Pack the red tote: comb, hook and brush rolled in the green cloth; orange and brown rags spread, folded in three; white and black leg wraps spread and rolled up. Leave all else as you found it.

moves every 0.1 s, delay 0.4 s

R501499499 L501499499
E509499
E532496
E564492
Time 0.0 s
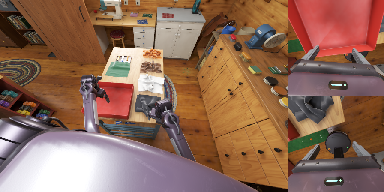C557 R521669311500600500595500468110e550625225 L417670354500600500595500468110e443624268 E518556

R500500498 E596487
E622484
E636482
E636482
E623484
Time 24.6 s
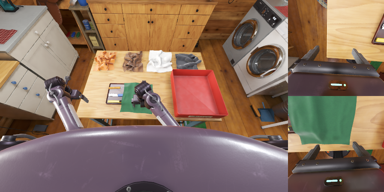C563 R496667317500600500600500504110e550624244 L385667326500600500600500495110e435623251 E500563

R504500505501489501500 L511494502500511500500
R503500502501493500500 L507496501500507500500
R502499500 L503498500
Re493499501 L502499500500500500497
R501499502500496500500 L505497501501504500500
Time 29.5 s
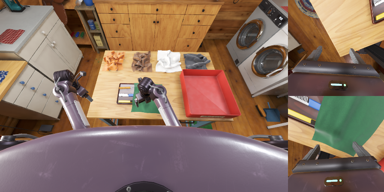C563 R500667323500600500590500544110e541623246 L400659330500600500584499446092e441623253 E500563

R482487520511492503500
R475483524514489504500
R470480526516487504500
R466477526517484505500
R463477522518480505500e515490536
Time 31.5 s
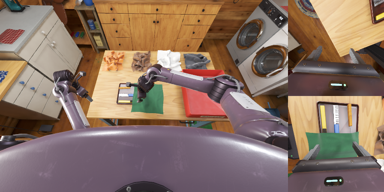C564 R495667339480596518497481598110e577583301 L400659330500600500584499446092e441623252 E500563

R541497499494504493500e506481504
R529497499496503495500e504488502
R518497499497502497500e502493501
R508498498
hold
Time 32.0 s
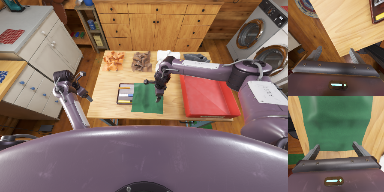C564 R524668339497600503499497600110e585569304 L399659330500600500584499446092e441623252 E500563

hold
hold
L500499499
hold
R499499499
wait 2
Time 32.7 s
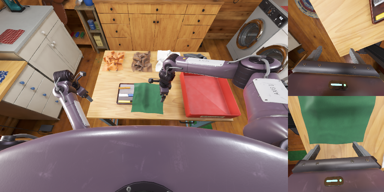C564 R529667339500600500501500600110e586567304 L399659330500600500584499446092e441623252 E500563

R501514499
R501528499
R500534498
R500531500
R500520499
R501509499
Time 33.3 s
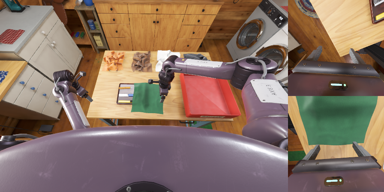C564 R529674339500600500501500600110e584570304 L399659330500600500584499446092e441623252 E500563

R500504499
R500504498
R500504499
R500504499
R501504499
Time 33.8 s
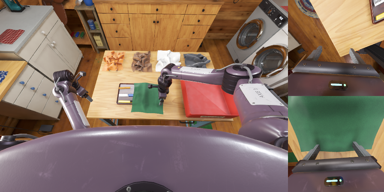C564 R529684339500600500501500600110e581576303 L399659330500600500584499446092e441623252 E500563

hold
hold
R502502499
R504501499
R505501499
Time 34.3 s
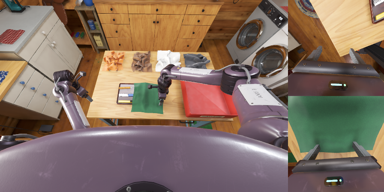C563 R529685340500600500501500600110e581576304 L399659330500600500584499446092e441623253 E500563

R505501498
R506501498
R508501498
R509501498
R511501499
R512501499
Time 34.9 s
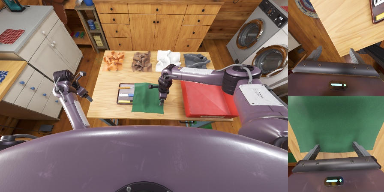C564 R530685340499600500501500600110e582576303 L399659330500600500584499446092e441623252 E500563

R512501498
R513501498
R514501498
R513501498e504496500
R513501499
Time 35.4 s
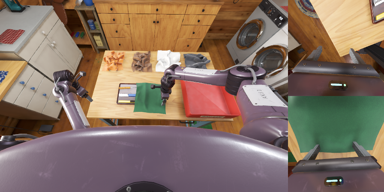C563 R535685339499600500501500600110e586575302 L399659330500600500584499446092e441623253 E500563

R513501499
R513501498
R513501498
R513501498
R514501499
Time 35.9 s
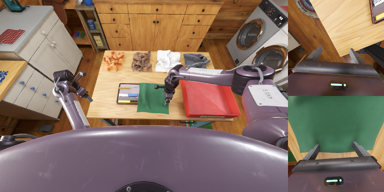C563 R541684339499600500501500600110e589573300 L399659330500600500584499446092e441623253 E500563

R513501499
R513501498
R513501498
R513501498
R513501498
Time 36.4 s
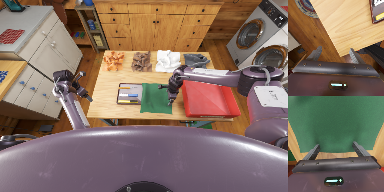C563 R547684339499600500501500600110e593572298 L399659330500600500584499446092e441623253 E500563

R513501498
R513501498
R513501499
R511501499
R509501498
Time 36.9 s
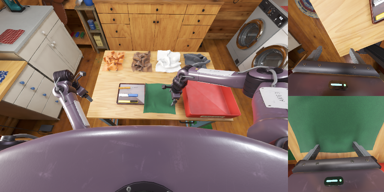C563 R553684339499600500501500600110e597571296 L399659330500600500584499446092e441623253 E500563

R508501498
R507501499
R505501499
hold
hold
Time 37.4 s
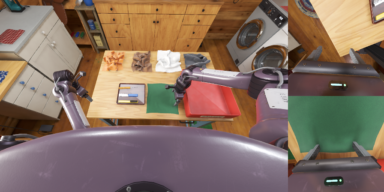C563 R558684339499600500501500600110e599571295 L399659330500600500584499446092e441623253 E500563

hold
R500493498500500499493
R499486498500500499490
R497482499
R496483499
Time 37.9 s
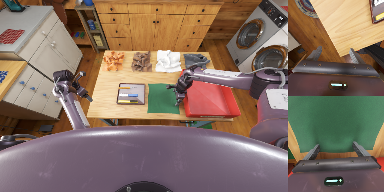C563 R559684339499600500501500600110e599570294 L399659330500600500584499446092e441623253 E500563

R495485499500500501497
R493489499500500502495
R488489500500500502500
R483487500500500502496e495494506
R476485501500500503500
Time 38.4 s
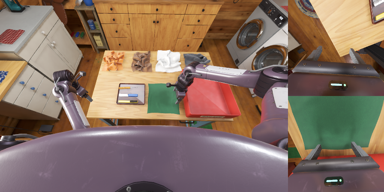C564 R557677339500600500501500600099e601567294 L399659330500600500584499446092e441623253 E500563

R471486501500500504495
R467488501500500505500
R465490501500500505495
R464492502500500505500
R463494502500500505495
